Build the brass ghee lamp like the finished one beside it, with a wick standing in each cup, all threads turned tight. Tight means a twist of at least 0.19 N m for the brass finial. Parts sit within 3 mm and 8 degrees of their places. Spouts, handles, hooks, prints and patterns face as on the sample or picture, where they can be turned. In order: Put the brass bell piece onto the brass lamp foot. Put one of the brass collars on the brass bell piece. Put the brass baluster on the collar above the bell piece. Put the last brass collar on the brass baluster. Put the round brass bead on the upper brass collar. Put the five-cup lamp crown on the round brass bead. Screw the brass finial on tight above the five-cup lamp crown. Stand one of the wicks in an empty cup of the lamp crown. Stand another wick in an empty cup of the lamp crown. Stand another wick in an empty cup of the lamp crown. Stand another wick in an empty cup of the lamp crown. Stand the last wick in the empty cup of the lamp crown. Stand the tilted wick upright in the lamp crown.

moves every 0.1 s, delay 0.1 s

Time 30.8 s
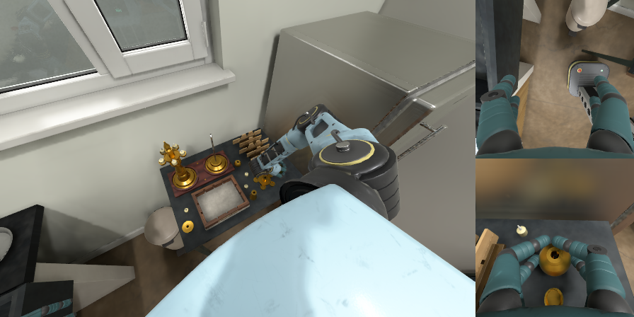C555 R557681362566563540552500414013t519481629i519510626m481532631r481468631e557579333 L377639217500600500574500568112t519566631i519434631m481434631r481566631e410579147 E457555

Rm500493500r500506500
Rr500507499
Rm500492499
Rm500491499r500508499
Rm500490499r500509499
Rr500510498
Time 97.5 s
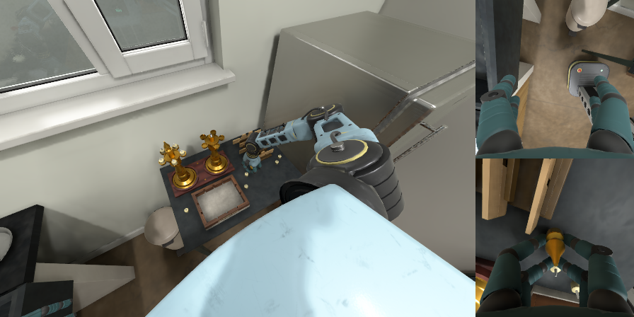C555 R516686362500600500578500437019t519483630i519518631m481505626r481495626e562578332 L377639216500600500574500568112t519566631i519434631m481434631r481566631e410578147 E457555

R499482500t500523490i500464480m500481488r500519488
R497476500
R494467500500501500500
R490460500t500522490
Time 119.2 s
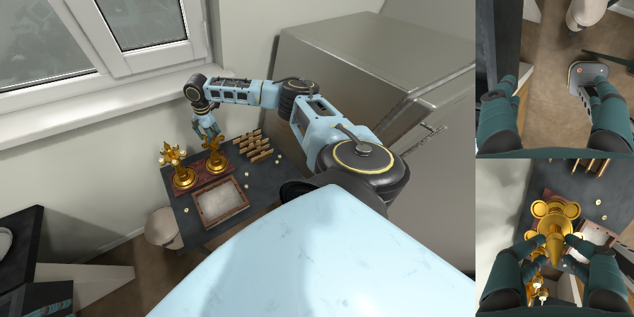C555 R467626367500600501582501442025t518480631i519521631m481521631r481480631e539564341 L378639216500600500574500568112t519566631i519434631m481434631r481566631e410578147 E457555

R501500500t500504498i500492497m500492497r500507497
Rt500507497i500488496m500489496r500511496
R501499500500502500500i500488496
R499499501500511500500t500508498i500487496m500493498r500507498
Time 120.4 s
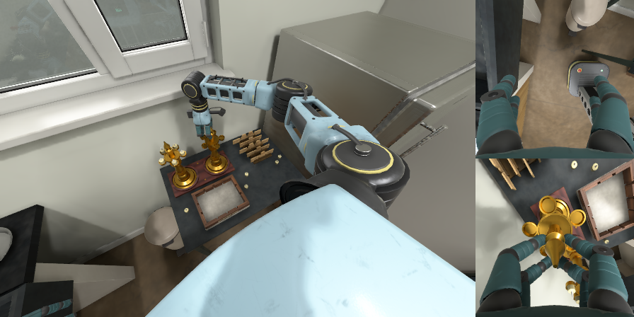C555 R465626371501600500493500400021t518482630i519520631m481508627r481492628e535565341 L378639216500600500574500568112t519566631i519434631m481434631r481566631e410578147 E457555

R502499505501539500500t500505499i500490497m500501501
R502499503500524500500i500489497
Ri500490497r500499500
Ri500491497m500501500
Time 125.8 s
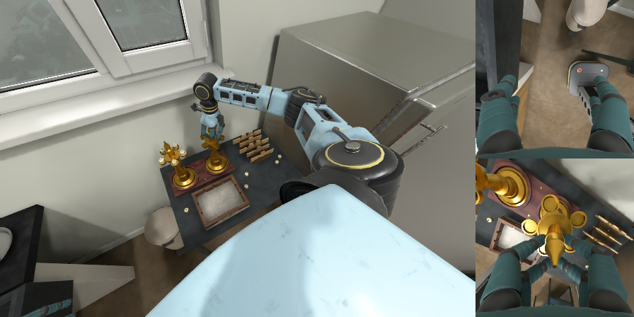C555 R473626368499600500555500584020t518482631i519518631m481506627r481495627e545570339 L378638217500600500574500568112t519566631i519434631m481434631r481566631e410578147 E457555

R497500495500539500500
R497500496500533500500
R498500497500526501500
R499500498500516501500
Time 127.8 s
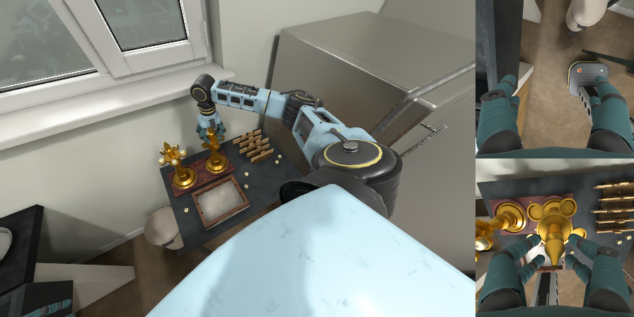C555 R471626366499600501590500545039t518473631i519528631m481525631r481475631e544572339 L378638216500600500574500568112t519566631i519434631m481434631r481566631e410578147 E457555

R507500505500448500500
R507500508500437500500r500499500e502492502
R506500510500431500500
R504499511500430500500
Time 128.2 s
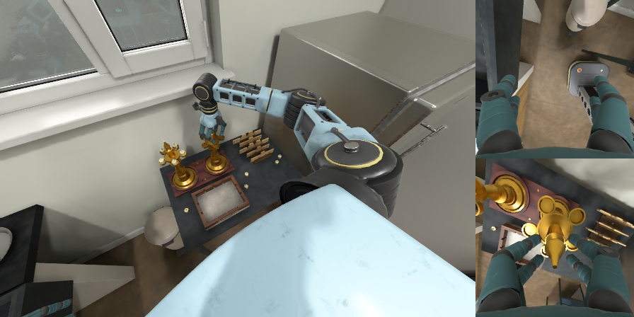C555 R473626368499600500552500585039t518473631i519528631m481527631r481474631e545571339 L378638216500600500574500568112t519566631i519434631m481434631r481566631e410578147 E457555

R501499511500429500500
R498499511500429500500
R496499510500430500500
R494500508500430500500e487495502
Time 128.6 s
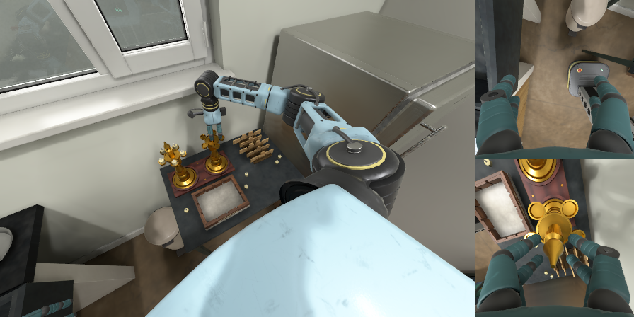C555 R474626372499600499479501598039t518473631i519528631m481527631r481473631e543569340 L378639216500600500574500568112t519566631i519434631m481434631r481566631e410578147 E457555

R493499506500430500500e487494502
R491499504500429500500e485494502
R490499503500429500500
R490499500500430500500
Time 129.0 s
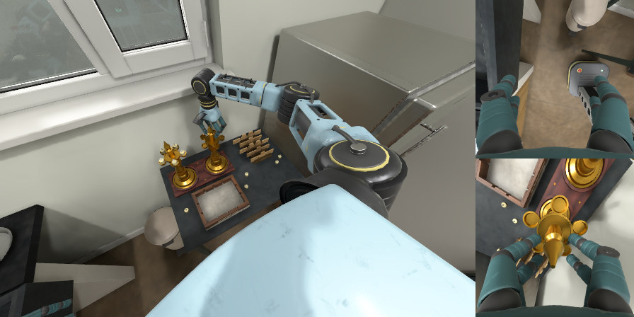C555 R472626375500600499412501548039t518473631i519528631m481527631r481473631e539568340 L378639216500600500574500568112t519566631i519434631m481434631r481566631e410578147 E457555

R490500498500430500500
R491499496500435500500t500511500i500488500m500488500r500511500
R493499495500446500500r500512500
R496499496500462500500t500503500i500497500m500498500r500503500
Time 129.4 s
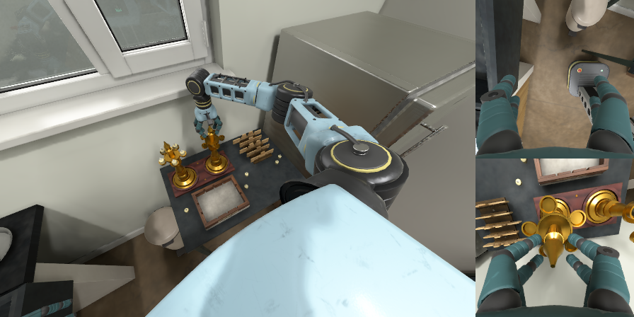C555 R468626375501600499406501465038t518473631i519527631m481526631r481473631e535567340 L378639216500600500574500568112t519566631i519434631m481434631r481566631e410578147 E457555

R499500497500479500500t500507497i500488495m500488495r500512495
R500500498t500518492i500473486m500475487r500525487
Rt500527486i500461475m500463476r500537477
Rt500529485i500458472m500469477r500531478
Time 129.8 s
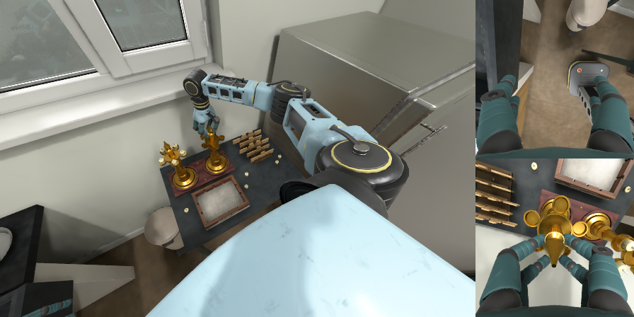C555 R466626374502600500430501428020t518481630i519518630m481509627r481491627e534567340 L378639216500600500574500568112t519566631i519434631m481434631r481566631e410578147 E457555

Rt500530484i500458471
R502499500500505500500t500529485i500459472m500473480r500527481
R502499501500512500500t500528485i500459473m500473481r500526482
R504499501500521500500e500497501
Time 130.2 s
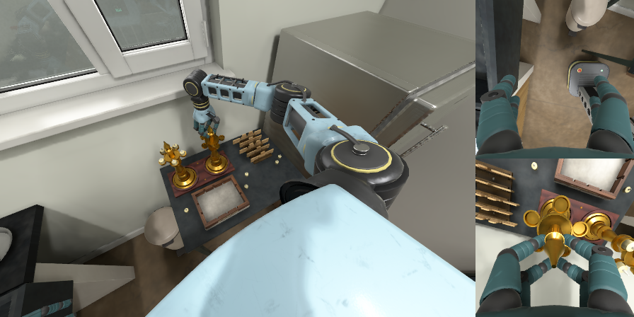C555 R466626374502600500430501429019t518482630i519517630m481505625r481495625e534567340 L378639216500600500574500568112t519566631i519434631m481434631r481566631e410578147 E457555

R505499502500530500500
R506499502500536500500t500527486i500460474m500474482r500525482
R507499502500539500500
R507499501500540500500t500527487i500461475m500475482r500525483
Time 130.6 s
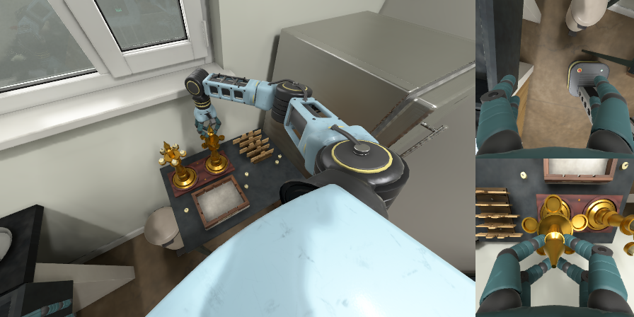C555 R467626375501600499413501450019t518482630i519517630m481505626r481495626e535566340 L378638216500600500574500568112t519566631i519434631m481434631r481566631e410578147 E457555

R507499500500540500500
R507499500500539500500t501526487i500461476m500475483r500524483
R507499499500539500500i500462476m500476483
R507499498500536500500i500462477r500524484
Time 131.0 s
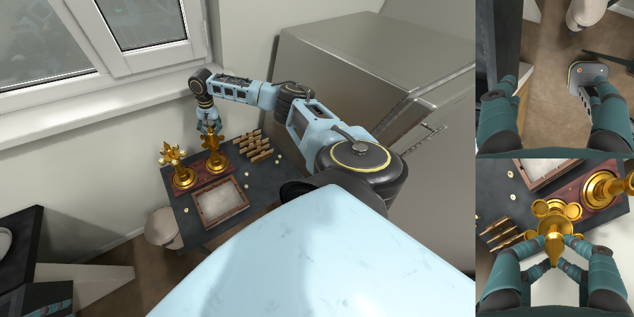C555 R469626375501600499400501502019t518482630i519517630m481505626r481495626e537567340 L378638216500600500574500568112t519566631i519434631m481434631r481566631e410578147 E457555

R506499498500531500500r500523484
R504499498500522500500
R502499498
hold
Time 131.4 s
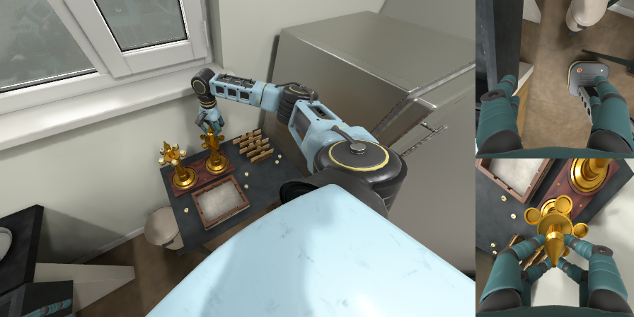C555 R471626375500600498408501540019t519482630i519517630m481505626r481495626e539568340 L378638216500600500574500568112t519566631i519434631m481434631r481566631e410578147 E457555

Rt499525488m500476484
hold
hold
R502499499500508500500
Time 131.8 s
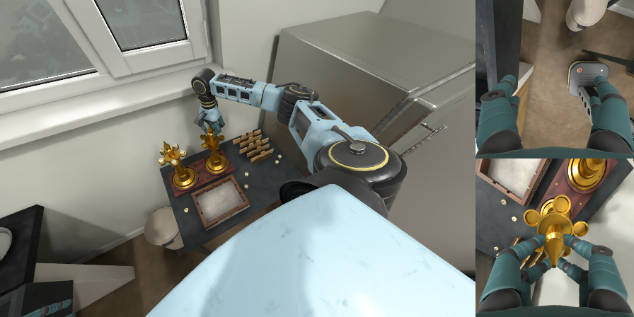C555 R471626375500600498410501543019t519482630i519517630m481505626r481495626e539568340 L378638216500600500574500568112t519566631i519434631m481434631r481566631e410578147 E457555

R503499498500516500500e501497501
R504499497500526500500
R505499496500533500500
R505499495500538500500
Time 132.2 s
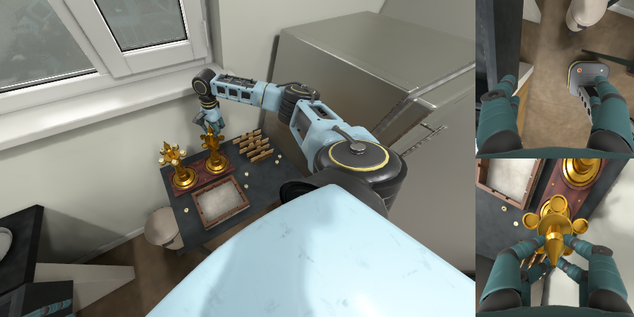C555 R472626375500600498418501557019t518482630i519517630m481505626r481495626e540568340 L378639216500600500574500568112t519566631i519434631m481434631r481566631e410578147 E457555

R505499494500540500500i500463478m500477484r500523485
R504499494500540500500
R504499493500540500500
R503499493500540500500
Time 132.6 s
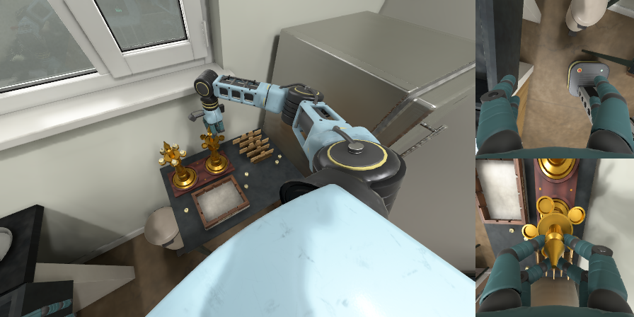C555 R474626373499600499453501589019t518482630i519517630m481505626r481495626e543569340 L378639216500600500574500568112t519566631i519434631m481434631r481566631e410578147 E457555

R502499493500539501500
R501499494500534501500
R501499495500527500500e501499500
R501499497499516500500
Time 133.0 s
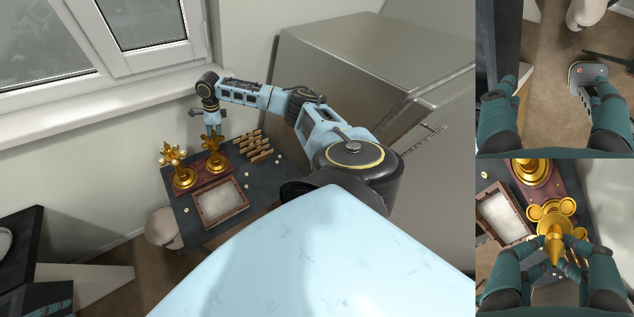C555 R474626371498600500498500600019t518482630i519517630m481505626r481495626e545570339 L378639216500600500574500568112t519566631i519434631m481434631r481566631e410578147 E457555

R500499498499508500500
Rt501524489i500464478m500478485r500522485
hold
hold
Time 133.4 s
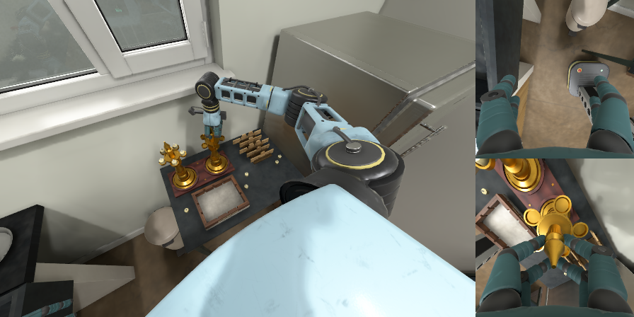C555 R474627370499600499513501599019t518482630i519517630m481505626r481495626e545570339 L378639216500600500574500568112t519566631i519434631m481434631r481566631e410578147 E457555

R501499498500509500500
R500499497500518500500
R500499496500525500500
R500499496500525500500
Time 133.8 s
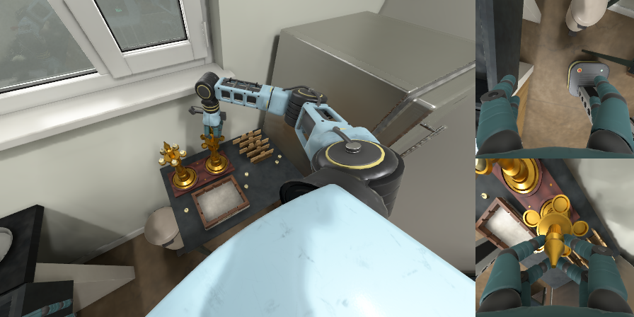C555 R474626370499600499522501598019t518482630i519517630m481505626r481495626e545570339 L378639216500600500574500568112t519566631i519434631m481434631r481566631e410578147 E457555

R500499497500518501500
hold
hold
R501499499500501500500
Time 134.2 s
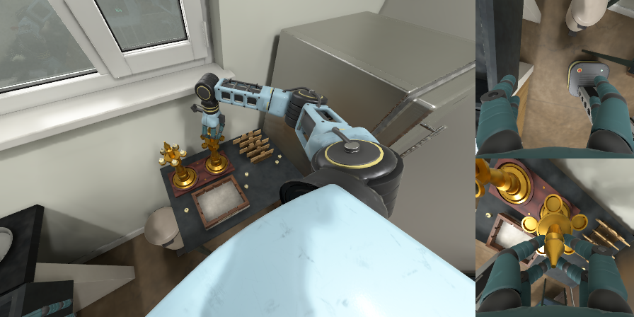C555 R474627369498600500543501590019t518482630i519517630m481505626r481495626e546571339 L378639216500600500574500568112t519566631i519434631m481434631r481566631e410578147 E457555

hold
Rt501519493i499471486m500483490r500517490
R501499500500498500500t500506498i500490496m500494497r500506497
R501499500500495500500t500499500i500501500m500501500r500499500
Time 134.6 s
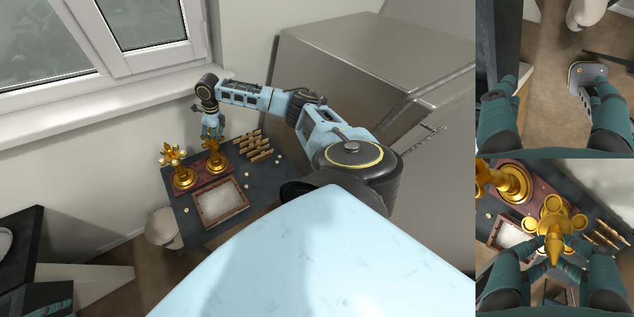C555 R474626369498600500543501590019t518482630i519518630m481505626r481495626e546571339 L378639216500600500574500568112t519566631i519434631m481434631r481566631e410578147 E457555

R501499501500493500500t500497500i500503500m500503500r500497500
R501499501500493500500t500495500i500505500m500504500r500495500
Rt501488500i500511500m500517503r500483503
Rt501490501i500509501m500518504r500482504
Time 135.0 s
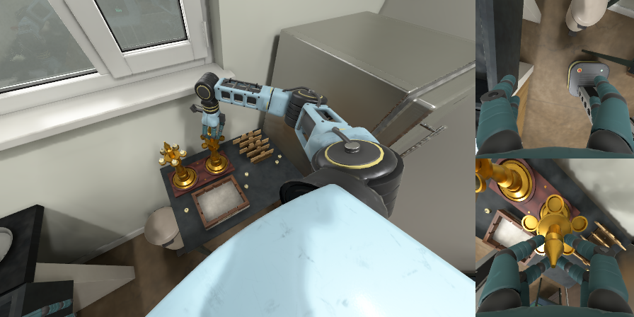C555 R474626369498600499536501593029t518477630i519522630m481509627r481490627e545571339 L378639216500600500574500568112t519566631i519434631m481434631r481566631e410578147 E457555

Rt501495500m500516503r500484503
Rt500500501m500510502r500490502
hold
hold
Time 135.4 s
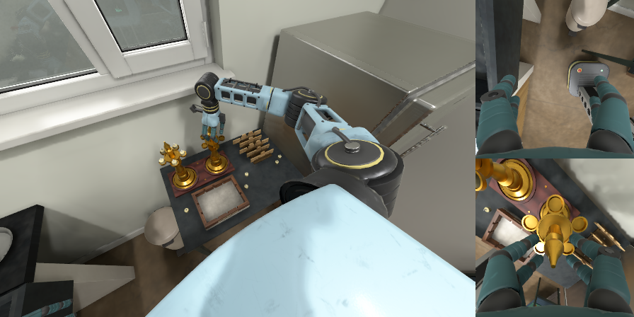C555 R474626369498600499535501594043t519470631i519529631m481526631r481474630e545571339 L378639216500600500574500568112t519566631i519434631m481434631r481566631e410578147 E457555

R501494499501500500500m500502500
R501488499r500499500
R501477499
R502470499
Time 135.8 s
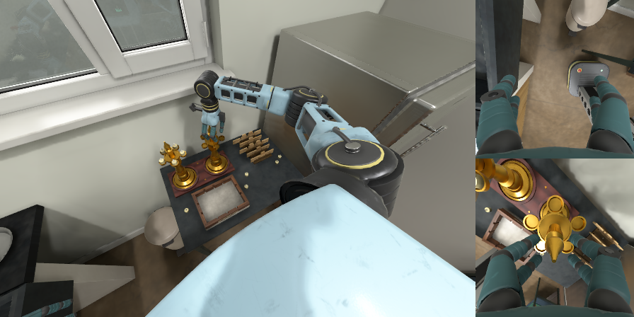C555 R474624369498600500535500594043t518471631i519530631m481529631r481471631e546570339 L378639216500600500574500568112t519566631i519434631m481434631r481566631e410578147 E457555

R503469499
R507474497t500506500i500494500m500495500r500505500
R516485493500499499500
R525496490t500506500i500494500m500495500
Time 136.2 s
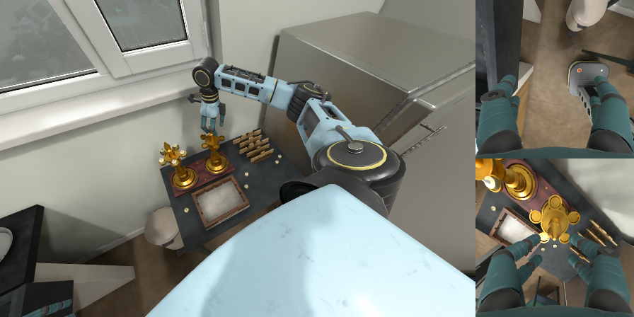C555 R475614369498600500535500594037t518474631i519527631m481528631r481473631e547567340 L378639216500600500574500568112t519566631i519434631m481434631r481566631e410578147 E457555

R534515487500498500500t500502500i500498500m500498500r500501500
R539531485500497500500t500506498i500491497m500492498r500508498e539497491
R541545485t500501500i500499500m500498500r500502500
R540551486499497499500
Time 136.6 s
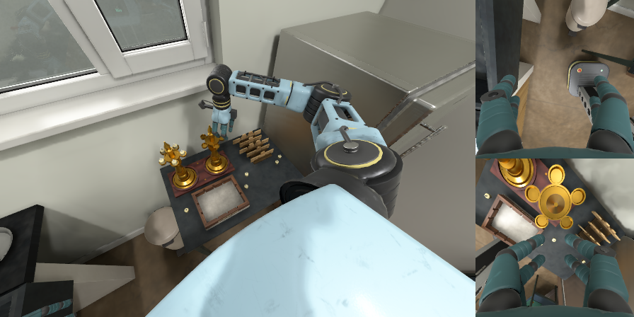C555 R486620364499600501533499594025t518480631i519520630m481522630r481478630e558566338 L378639216500600500574500568112t519566631i519434631m481434631r481566631e410578147 E457555

R537555486499497499500r500499501
R535557487499496500500
R533559487500496500500
R532560488
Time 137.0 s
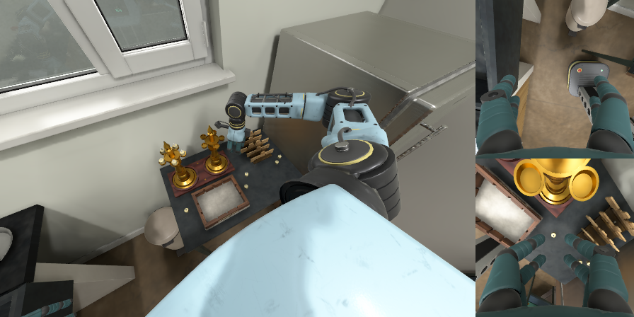C555 R498637360499600500530500595028t518478631i519522631m481522631r481478631e568566334 L377639216500600500574500568112t519566631i519434631m481434631r481566631e410578147 E457555

R530560488500497500500
R529559489500497500500
R526554490
R523546491500498500500
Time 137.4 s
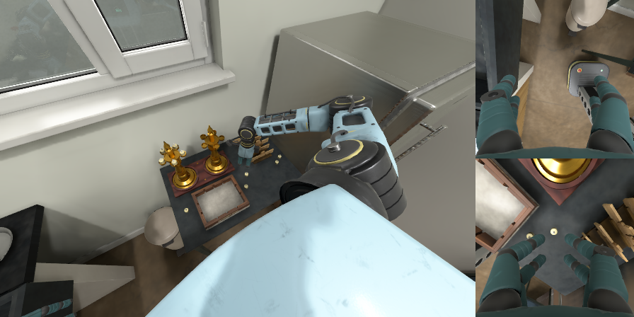C555 R510662356500600500525500597028t518478631i519522631m481522631r481478631e572569331 L377639217500600500574500568112t519566631i519434631m481434631r481566631e410578147 E457555

R517534493
R512522495
R506511497501500500500
R503504498
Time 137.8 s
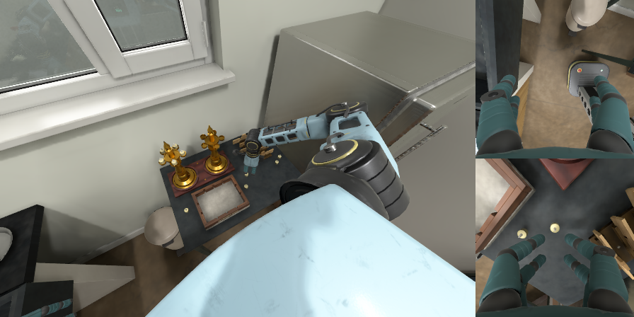C555 R515673354500600500524500597028t518478631i519522631m481522631r481478631e572573329 L377639217500600500574500568112t519566631i519434631m481434631r481566631e410578147 E457555

hold
hold
hold
R500503500
R500507501
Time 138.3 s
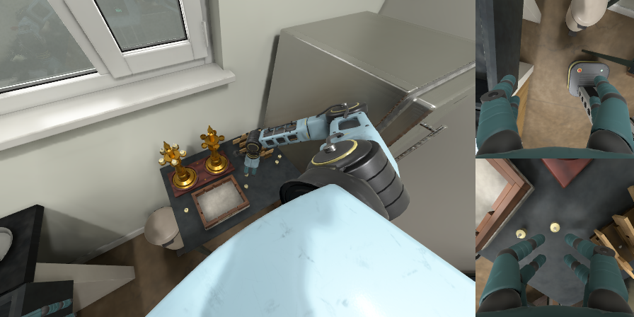C555 R516674353500600500524500597028t518478631i519522631m481522631r481478631e573573329 L377639217500600500574500568112t519566631i519434631m481434631r481566631e410578147 E457555

R499515500499500500500
R499521500
R500524500
R500522500t500506500i500494500m500495500r500505500e488511501
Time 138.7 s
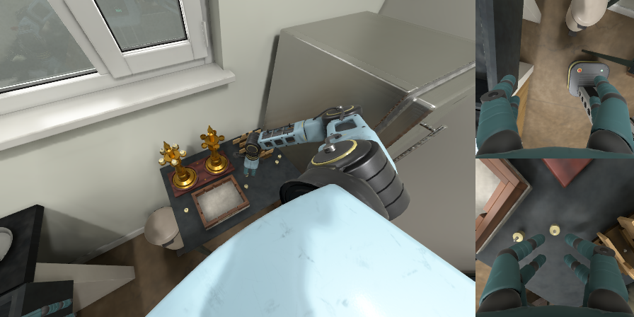C555 R515679354500600499524501597028t518478631i519522631m481522631r481478631e570576329 L377639217500600500574500568112t519566631i519434631m481434631r481566631e410578147 E457555

R500517499
R500512500501500500500t500506500r500505500
R501507499t500504500i500495500m500495500r500505500
Rt500502500i500498500m500499500r500501500
